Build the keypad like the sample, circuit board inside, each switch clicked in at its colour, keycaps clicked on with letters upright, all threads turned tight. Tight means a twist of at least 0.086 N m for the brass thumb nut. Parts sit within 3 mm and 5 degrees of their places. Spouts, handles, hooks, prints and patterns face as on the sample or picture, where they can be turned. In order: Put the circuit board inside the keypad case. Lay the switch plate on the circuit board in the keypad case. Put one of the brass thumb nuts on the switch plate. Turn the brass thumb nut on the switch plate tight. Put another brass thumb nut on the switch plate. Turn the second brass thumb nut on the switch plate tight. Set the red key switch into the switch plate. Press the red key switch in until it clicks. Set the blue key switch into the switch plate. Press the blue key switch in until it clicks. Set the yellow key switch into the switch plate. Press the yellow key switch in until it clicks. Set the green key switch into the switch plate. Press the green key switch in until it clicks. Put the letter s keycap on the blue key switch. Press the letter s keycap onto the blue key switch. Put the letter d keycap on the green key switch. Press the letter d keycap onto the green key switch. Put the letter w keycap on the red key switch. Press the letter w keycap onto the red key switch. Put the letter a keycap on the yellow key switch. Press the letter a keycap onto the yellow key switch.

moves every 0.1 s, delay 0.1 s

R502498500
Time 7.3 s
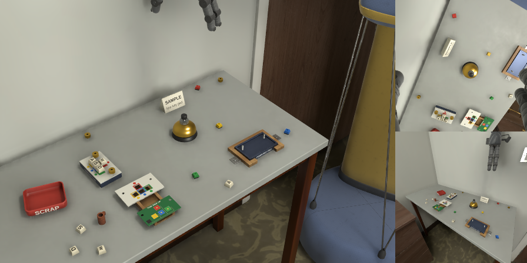C539 R489641552500600499587500451152t500408677i515590678m485590678e569487513

B500500504
B500500513
B500500527
B500500540
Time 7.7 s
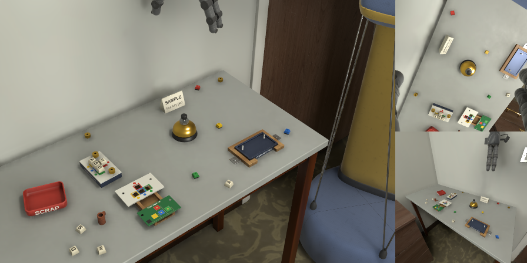C539 R491641547500600499589499454152t500408677i515590678m485590678e571487511

B500500551
B500500560
B500500568
R501499502 B500500574
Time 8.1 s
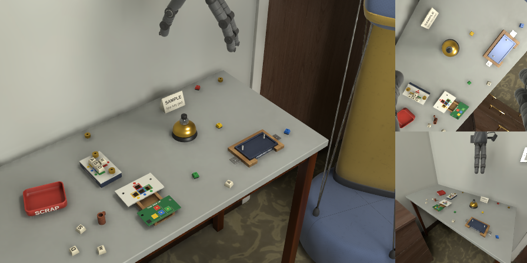C539 R501641517500600500595499469152t500408677i515590678m485590678e584487497

B500500576
B500500576
B500500573
B500500567
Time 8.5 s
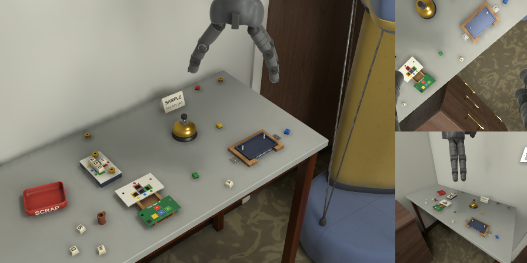C539 R523641480500600500600500491152t500408677i515590678m485590678e608487479

B500500559
B500500549
B500500537
B500500524
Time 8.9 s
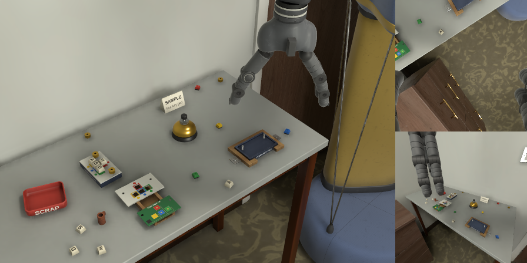C539 R543641457500600500600500507152t500408677i515590678m485590678e630487469

B500500511
hold
hold
hold
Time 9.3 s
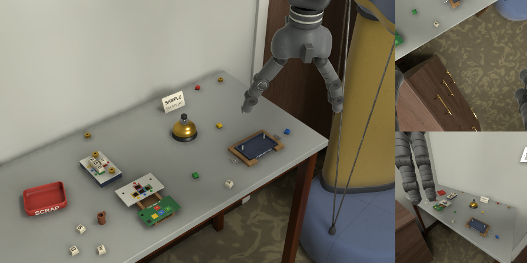C539 R548641453500600500599500510152t500408677i515590678m485590678e635487467

hold
hold
hold
hold
hold
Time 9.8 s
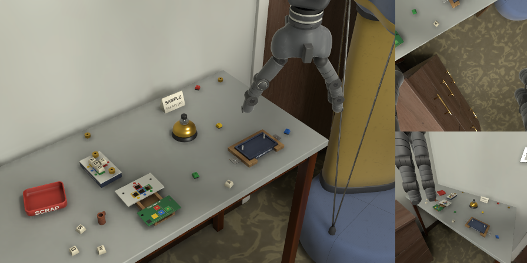C539 R548641453500600500599500510152t500408677i515590678m485590678e635487467

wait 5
R499500501500501500500t500503500i500497500m500497500
R496502501500502500500t500512500i500489500m500489500
R492506502500503500500i500488500m500488500
R489509502500505500500t500510499i500489499m500489499
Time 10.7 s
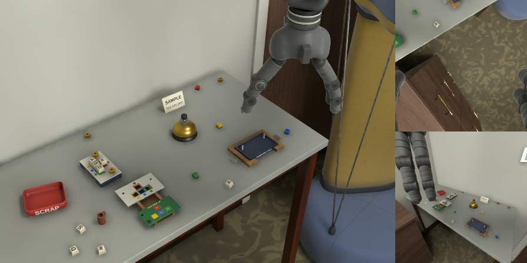C539 R547642453501600500600499509151t500413677i515586679m485586679e634487466

R485513501500507500500t500508499i500490499m500490499
R483516501500508500500t500507500i500489500m500489500
R481518501500508501500t500506500i500488500m500488500
R481518501499508501500t500506500i500488500m500488500
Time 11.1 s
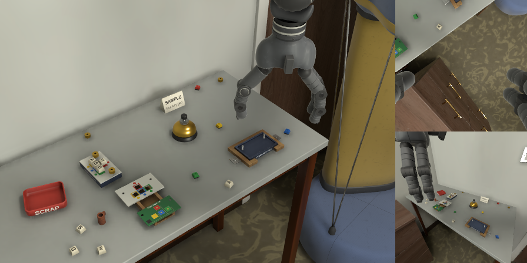C539 R540648453501600500600499499123t500425677i515571678m485571678e626491462

R481518501499509501500t500507500i500488500m500488500e470514489
R481518501500509500500t500508500i500488500m500488500
R481518501500508500500t500508500i500488500m500488500
R481519501500508501500t500509500i500488497m500488497
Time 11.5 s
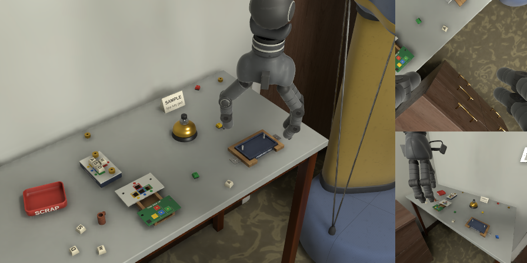C539 R531657453501600500599499486101t500433677i515557678m485557678e615496458

R481518501499509501500t500509500i500488492m500488492
R481518501499509501500t500510500i500487486m500487486
R480518501500508500500t500510500i500495493m500495493
R480518501500508500500t500510497i500496493m500496493
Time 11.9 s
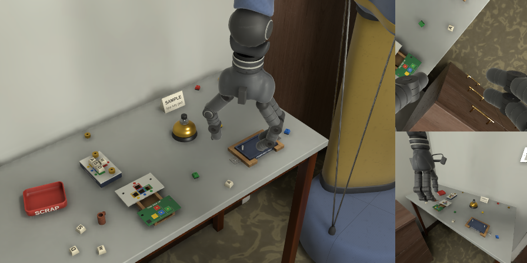C539 R522666453500600500596500474074t500444677i515540670m485540670e604503454

R480518501500509501500t500512490i500497494m500497494
R481518501499509501500t500512485e472517496
R482518500499508501500t500510490i500499499m500499499e471516498
R481518501500508500500t500507500i500496498m500496498e471518497
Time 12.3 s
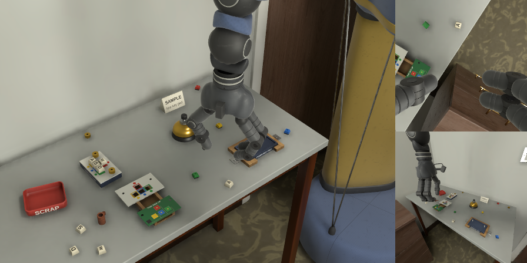C539 R513674452500600500592500461053t500459668i515535661m485535661e593510452

R480518501500508500500t500499500i500501500m500501500
R480518501499509501500t500500497i500501500m500501500
R481518501499509501500t500498495i500502500m500502500
R482518501500508501500t500500497
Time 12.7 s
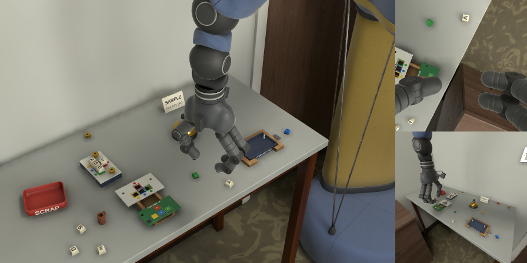C539 R504683452500600500587500450048t500463664i515534661m485534661e582516451

R481518501500508500500t500500498
R480518501500509500500
R480518501499509501500
R481518501499508501500
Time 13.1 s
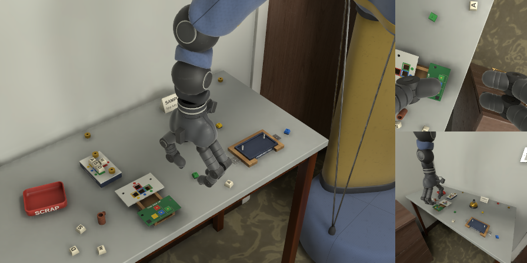C539 R496692452501600501579500439049t500464660i515535661m485535661e572524451

R482518501500508501500
R481518500500508501500
R481517500499509500500
R481516501499508500500
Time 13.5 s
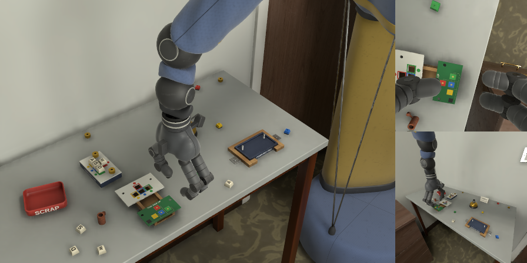C539 R487700452500600501571500430049t500464660i515535661m485535661e563531452

R483514502500507501500
R487510501500506501500
R493506500499504500500
R496503501499502500500
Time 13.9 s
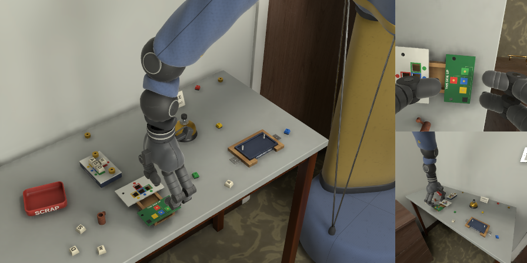C539 R479707452500600501563500422049t500464660i515535661m485535661e555537454

R498501501
R500499501
hold
hold
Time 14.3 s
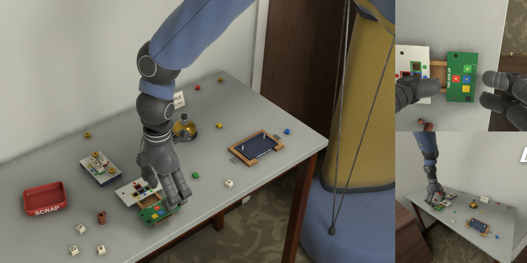C539 R478709452500600500561500421049t500464660i515535661m485535661e553538454

hold
hold
R501497501
R502496501
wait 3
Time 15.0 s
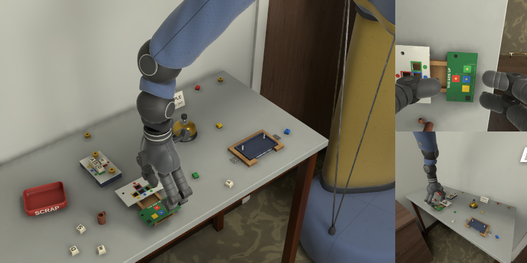C539 R478708452500600500561500421049t500464660i515535661m485535661e553538454

R500500500
R499503499
R498507498
R496511497
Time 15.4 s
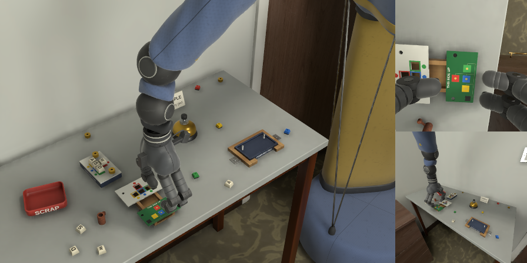C539 R478709451500600500561500421049t500464660i515535661m485535661e553539454

R496515497499500500500
R498517498
R499516499
R500512500
